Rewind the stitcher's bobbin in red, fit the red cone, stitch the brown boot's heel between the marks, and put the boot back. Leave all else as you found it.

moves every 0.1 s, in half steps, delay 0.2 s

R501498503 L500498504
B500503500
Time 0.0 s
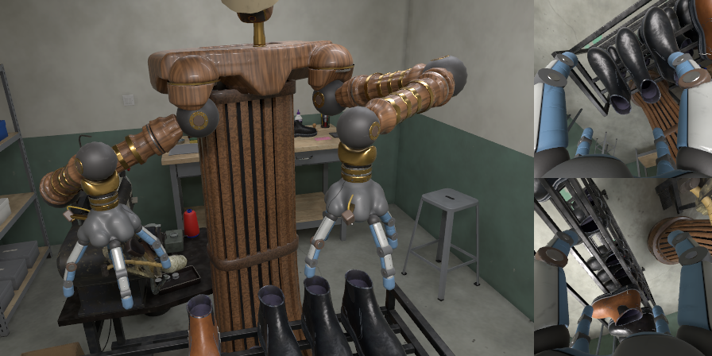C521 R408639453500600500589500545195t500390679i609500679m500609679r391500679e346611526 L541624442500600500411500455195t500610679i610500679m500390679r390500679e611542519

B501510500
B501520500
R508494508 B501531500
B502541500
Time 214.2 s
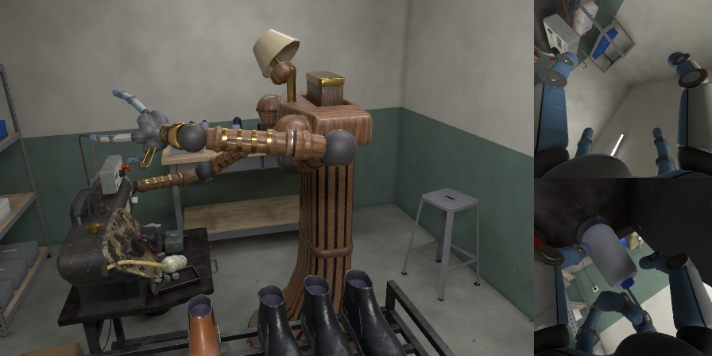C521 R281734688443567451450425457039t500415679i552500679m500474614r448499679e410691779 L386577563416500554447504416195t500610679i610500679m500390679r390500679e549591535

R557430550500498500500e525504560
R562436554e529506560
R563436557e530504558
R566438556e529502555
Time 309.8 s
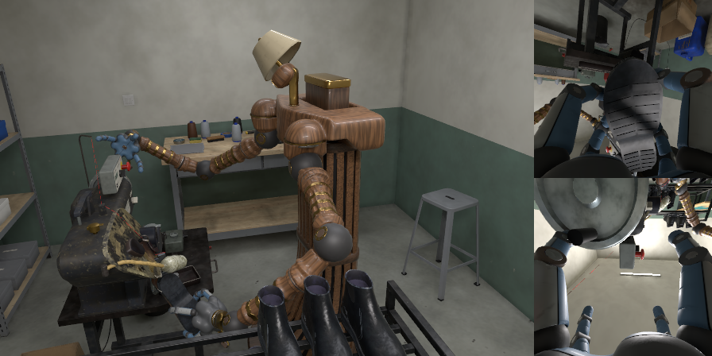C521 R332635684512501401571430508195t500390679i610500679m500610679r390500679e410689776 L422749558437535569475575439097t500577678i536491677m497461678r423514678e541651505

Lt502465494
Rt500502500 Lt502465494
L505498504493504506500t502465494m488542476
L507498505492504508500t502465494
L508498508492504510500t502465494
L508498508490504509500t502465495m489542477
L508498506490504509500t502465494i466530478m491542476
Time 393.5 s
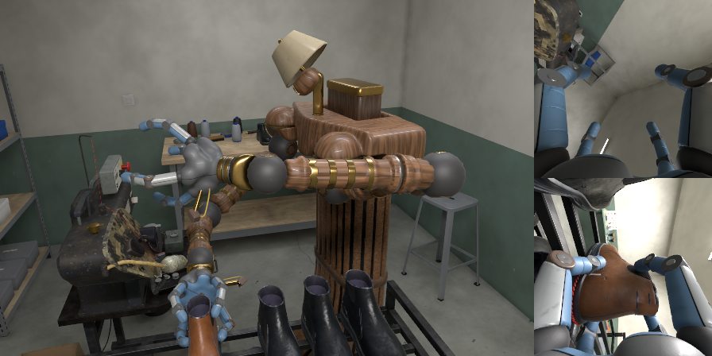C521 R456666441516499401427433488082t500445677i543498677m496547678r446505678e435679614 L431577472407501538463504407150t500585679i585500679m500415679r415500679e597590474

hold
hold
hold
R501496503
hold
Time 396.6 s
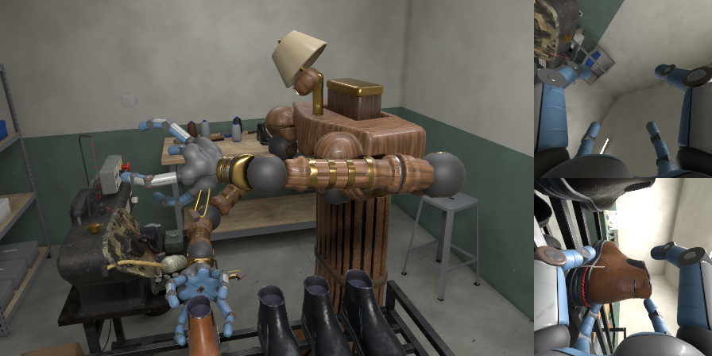C521 R454666451516501401427433488133t500423679i577500679m500576679r423500678e433686623 L431577472407501538462504407150t500585679i585500679m500415679r415500679e597590474

R501490590
R501490591e487530568
R501490590e487526568
R503492566e488514549
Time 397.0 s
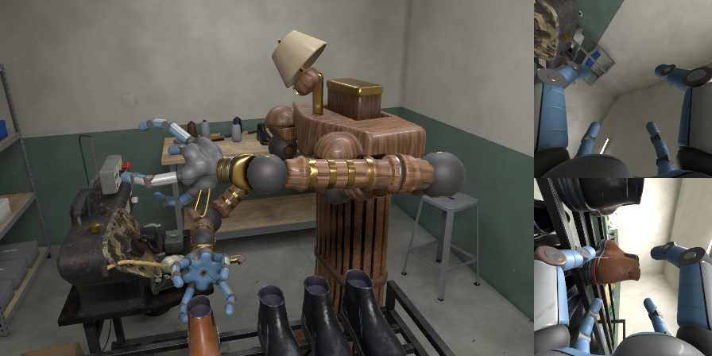C521 R454665469516501401427433488133t500423679i577500679m500576679r423501678e431697637 L431577472407501538462504407150t500585679i585500679m500415679r415500679e597590474

R502498531e491502520
Re495494502
hold
hold
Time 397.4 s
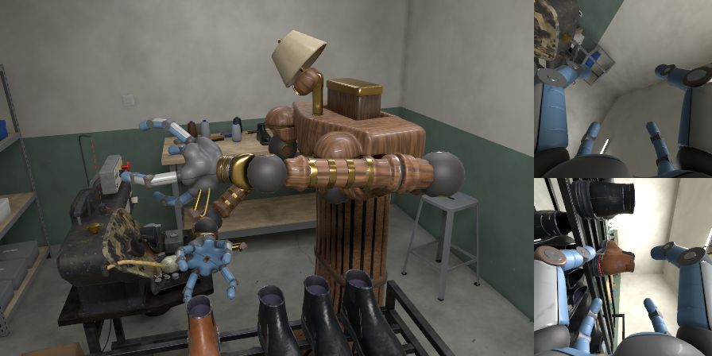C521 R454664482516500401427433488133t500423679i577500679m500576679r423501678e430702648 L431577472407501538463504407150t500585679i585500679m500415679r415500679e597590474

hold
hold
R503496503
hold
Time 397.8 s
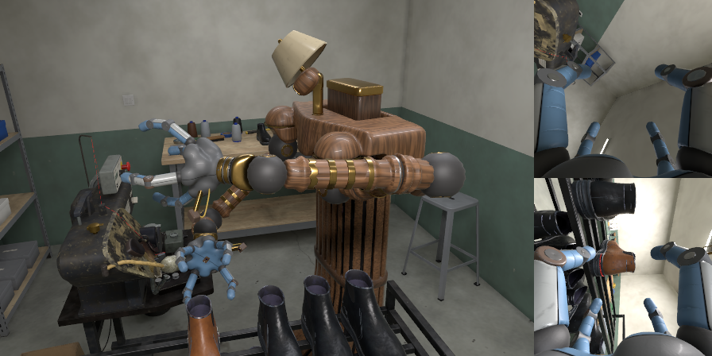C521 R454664482516501401427433488133t500423679i577500679m500576679r423501678e430701648 L431577472407501538463504407150t500585679i585500679m500415679r415500679e597590474

hold
R503498503
hold
hold
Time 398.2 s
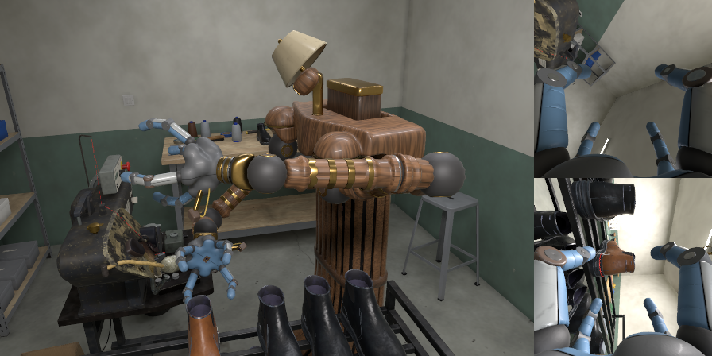C521 R454664482516500401427433487133t500423679i577500679m500576679r423501678e430701648 L431577472407501538463504407150t500585679i585500679m500415679r415500679e597590474

hold
hold
hold
hold
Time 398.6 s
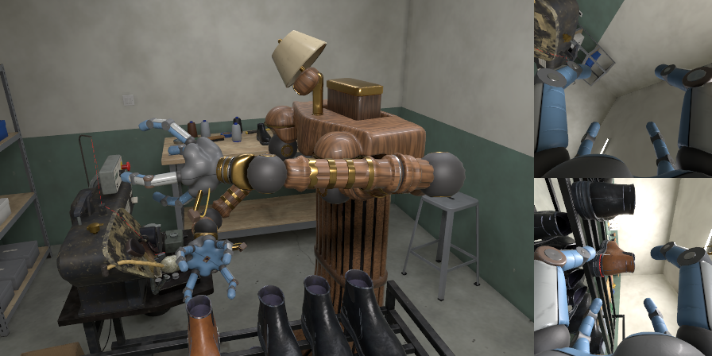C521 R454664482516500401427433488133t500423679i577500679m500576679r423501678e430702648 L431577472407501538463504407150t500585679i585500679m500415679r415500679e597590474

done
